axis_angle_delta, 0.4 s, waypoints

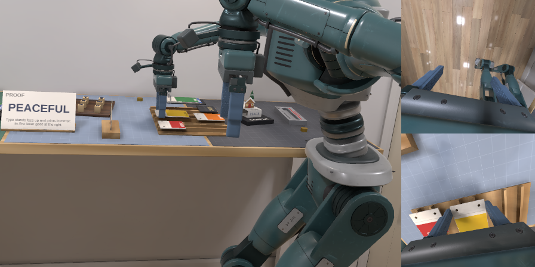R 406 -395 856, 0 0 -100, 13 -99 0, 75. L 276 366 1044, 0 0 -100, 0 -100 0, 110. Base. Camera 379 1194 1264, -6 -96 -29, -100 4 8

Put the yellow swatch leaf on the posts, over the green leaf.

right position: -0.5 -4.4 4.3; rotation: 0.19 0.91 0.38 0.1; gripper: 6.8
left position: 0.0 0.0 0.0
base: 0.0 0.0 0.0
